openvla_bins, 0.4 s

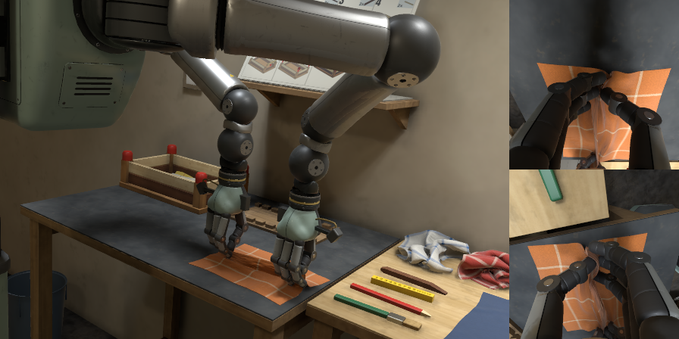R 81 214 1063, -9 97 23, -68 10 -72, 0, tips 0 -6 143, 23 3 144, 0 11 147, -23 3 144. L -65 172 1175, -10 97 23, 68 -10 73, 0, tips 0 17 143, 23 5 144, 0 0 147, -23 -10 145. Base. Camera 480, 9 -97 -24

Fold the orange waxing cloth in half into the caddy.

130 115 125 128 126 128 0 128 128 128 128 128 128 128 128 128 128 128 128 129 116 125 130 127 126 0 128 128 128 128 128 128 128 128 128 128 128 128 128 128 128
